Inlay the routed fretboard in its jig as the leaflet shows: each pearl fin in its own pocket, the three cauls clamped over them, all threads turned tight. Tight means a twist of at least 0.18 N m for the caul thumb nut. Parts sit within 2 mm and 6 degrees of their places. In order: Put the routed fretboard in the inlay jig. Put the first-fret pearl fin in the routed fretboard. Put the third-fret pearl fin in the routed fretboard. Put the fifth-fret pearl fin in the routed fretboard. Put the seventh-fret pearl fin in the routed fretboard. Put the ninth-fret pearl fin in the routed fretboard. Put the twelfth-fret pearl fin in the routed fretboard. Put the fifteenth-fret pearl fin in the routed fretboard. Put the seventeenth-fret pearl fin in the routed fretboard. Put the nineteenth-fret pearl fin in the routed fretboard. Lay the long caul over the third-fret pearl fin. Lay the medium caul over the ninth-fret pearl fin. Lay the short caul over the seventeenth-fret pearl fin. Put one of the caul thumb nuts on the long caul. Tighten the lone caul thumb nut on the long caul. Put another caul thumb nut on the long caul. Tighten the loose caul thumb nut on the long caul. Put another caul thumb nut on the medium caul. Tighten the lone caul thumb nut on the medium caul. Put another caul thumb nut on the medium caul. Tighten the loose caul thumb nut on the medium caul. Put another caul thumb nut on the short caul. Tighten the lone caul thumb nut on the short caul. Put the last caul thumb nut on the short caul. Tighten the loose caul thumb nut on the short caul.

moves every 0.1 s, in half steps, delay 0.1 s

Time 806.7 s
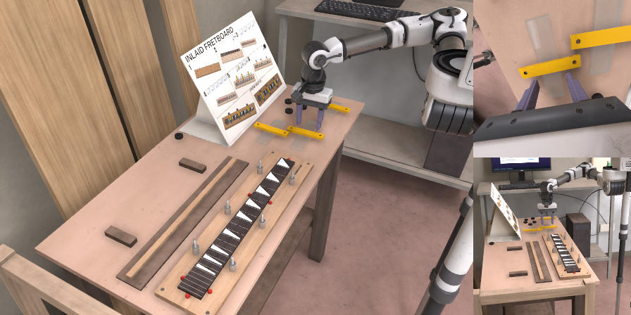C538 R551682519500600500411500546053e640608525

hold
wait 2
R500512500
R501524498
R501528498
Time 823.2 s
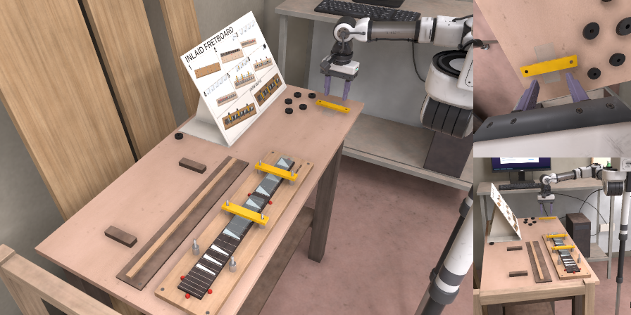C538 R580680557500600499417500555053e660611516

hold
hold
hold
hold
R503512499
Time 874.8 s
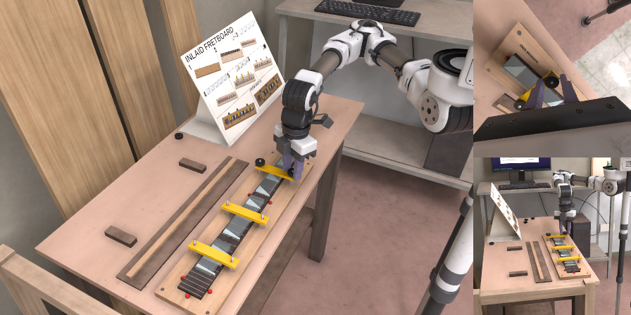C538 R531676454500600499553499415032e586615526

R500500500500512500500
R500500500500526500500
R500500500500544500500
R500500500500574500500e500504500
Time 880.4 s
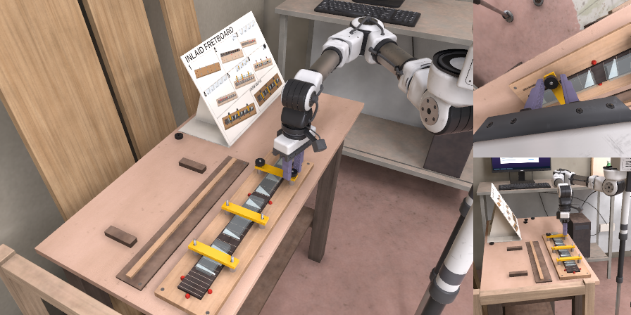C538 R531677454500600499439499421032e586614526

R500500500502388501500
R500500500500430500500
R500500500500476500500
hold
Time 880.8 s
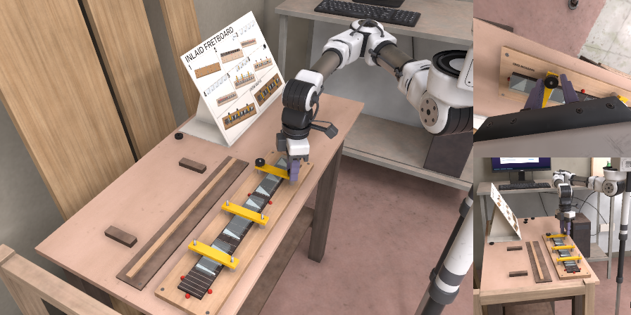C538 R531677454500600499509499400032e586615526

hold
R500500500500504500481
R500500500500510500500
R500500500500524500500
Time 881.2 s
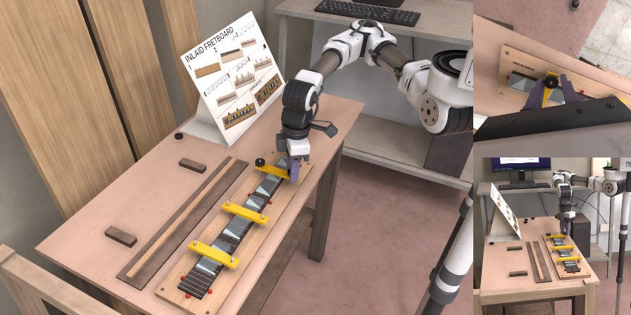C538 R531677454500600499509499400032e586615526

R501500498500544500500
R501500498500576500500
R501500498498604499500
R501500498498618499500e502498501
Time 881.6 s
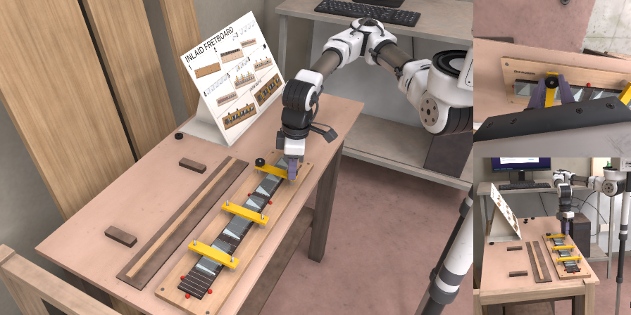C538 R531677454500600500475499403024e586614526

R501500498500622500500
R500500496500622500500
R500500496498622499500e498498499
R500500496498620499500
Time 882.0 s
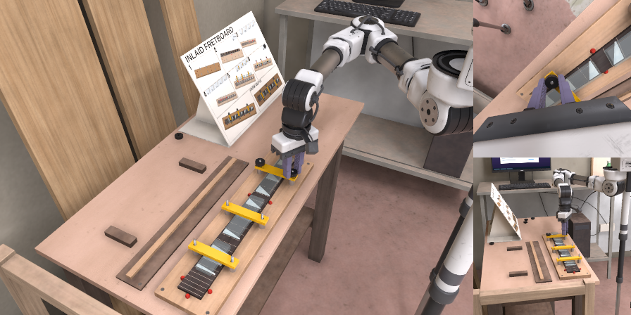C538 R531677454500600500409500458024e586613526

R500500496498620499500
R498500495499622502500
R497500497499622502500e500498500
R497500497499622502500
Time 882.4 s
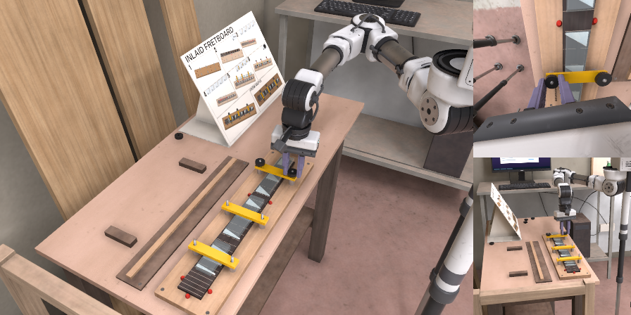C538 R531677454500600500410500545024e586611526

R497500497497622501500
R497500497499620502500
R497500497500620500500
R496500498500622500500
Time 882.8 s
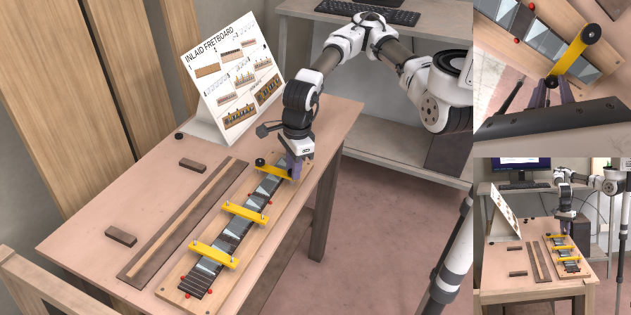C538 R531677454500600500479500598024e586610526

R496500498499622502500e499494497
R496500498499622502500
R496500498500622500500
R496500498500622500500
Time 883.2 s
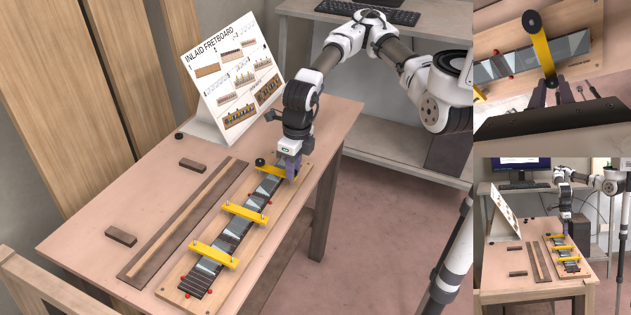C538 R531677454500600499563500577024e586608526

R496500498500622500500e500490500
R497500501500622500500
R497500501500614500500
R498500499500572500500
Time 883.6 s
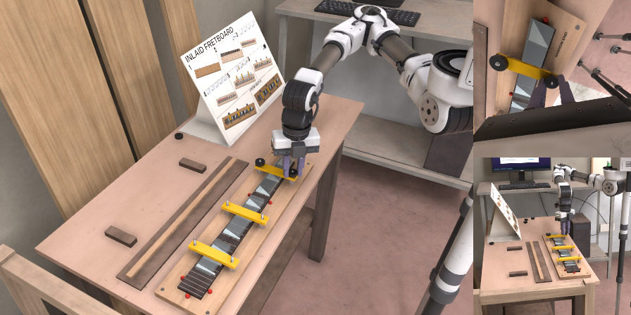C538 R531677454500600499600500498024e586605525

R498500499500526500500
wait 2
R500500500500500500510
R500500500500500500508
hold
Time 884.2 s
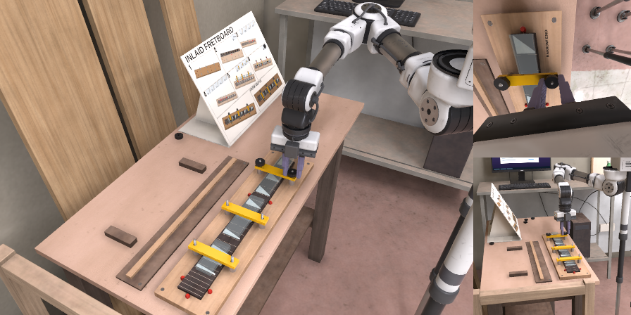C538 R531677454500600499594500467024e586604525

hold
hold
hold
R500500500500474500500
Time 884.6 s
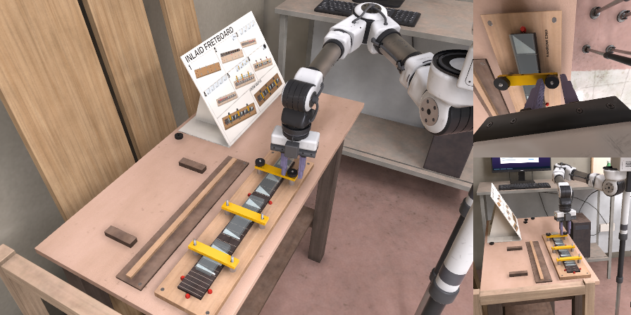C538 R531677454500600499594500467032e586604525

R500500500500428500500e499514502
R500500500500398500500
R500500500500388500500
R498500499499386502500
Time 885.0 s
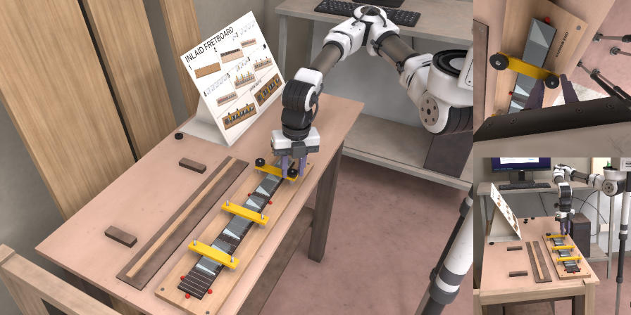C538 R531677454500600499598500522032e586606525

R498500499499384502500
R500500500500384500500e499514502
R502500501500386500500
R500500500500386500500
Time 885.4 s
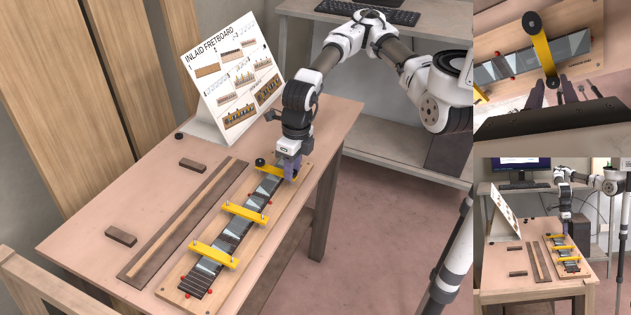C538 R531677454500600499547501588032e586608526

R500500500500386500500
R500500500500386500500
R500500500499386502500
R500500500499386502500e502512501
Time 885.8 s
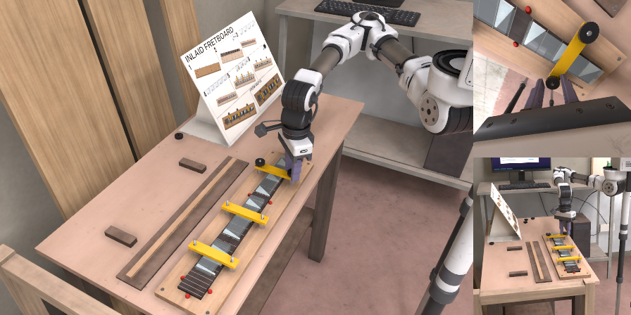C538 R531677454500600499464501593032e586610526

R500500500500384500500
R500500500500384500500
R500500500500386500500
R500500500500386500500
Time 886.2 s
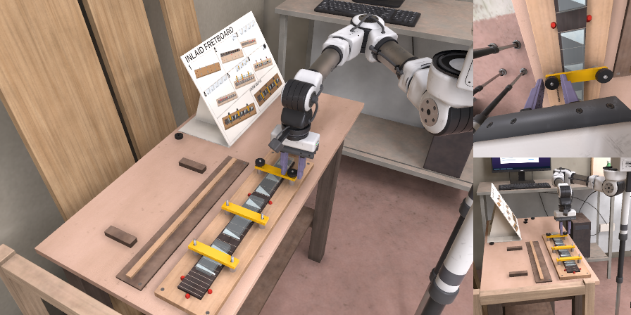C538 R531677454500600499406500534032e586612526

R500500500499386502500
R500500500499412502500e502514501
R500500500500456500500
hold
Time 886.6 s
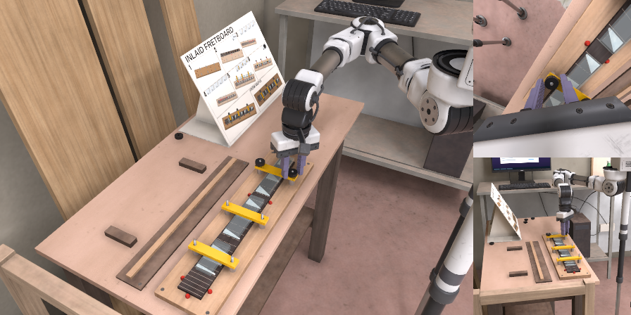C538 R531677454500600499406499465032e586614526

hold
hold
R500500500500500500482
hold
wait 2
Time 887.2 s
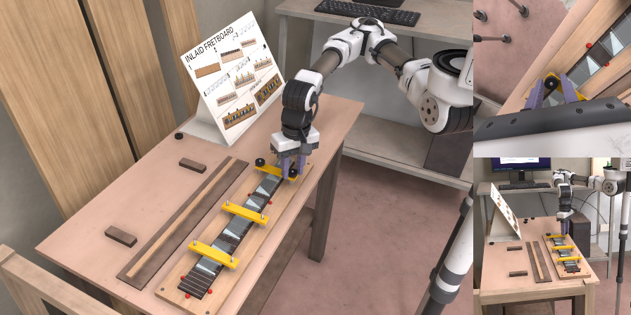C538 R531677454500600499407500463032e586614526

hold
hold
R498500499499526502500
R498500499500572500500
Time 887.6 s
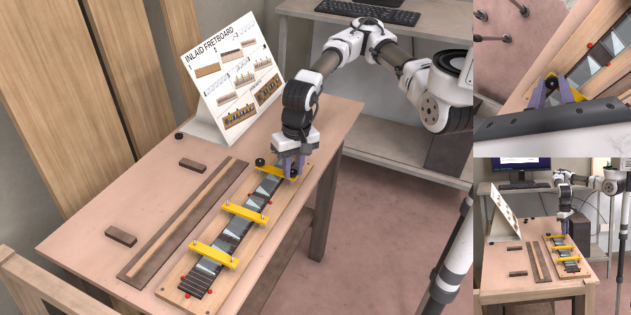C538 R531677454500600499407500463024e586614526

R498500499500604500500
R498500499500614500500
R498500499500614500500
R498500499500614500500e500496500
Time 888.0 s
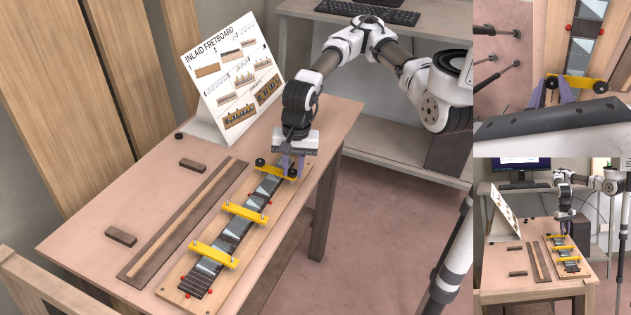C538 R531677454500600499404501528024e586612526

R498500499500614500500
R498500499500616500500
R498500499500616500500
R500500500500614500500
